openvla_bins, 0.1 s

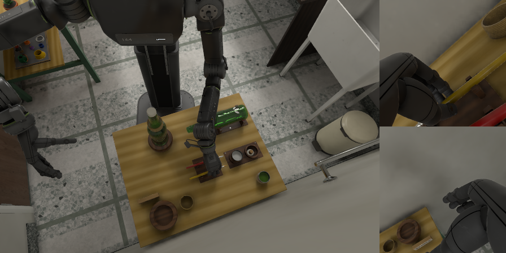R -328 83 578, 74 32 60, -40 92 0, 81, tips 13 -10 103, 18 89 104, 3 90 105, -11 90 102, -24 88 86. L 86 198 967, 5 59 81, -33 -76 57, 6, tips 13 -28 105, 19 -47 106, 4 -48 105, -11 -48 103, -23 -43 92. Base. Camera 998, 2 -36 -93

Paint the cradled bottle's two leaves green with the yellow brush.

128 128 128 128 128 128 255 128 128 128 128 128 128 128 128 128 128 128 128 128 128 128 128 128 128 128 128 128 0 128 128 128 128 128 128 128 128 128 128 128 128 128 128 128 128 128 128
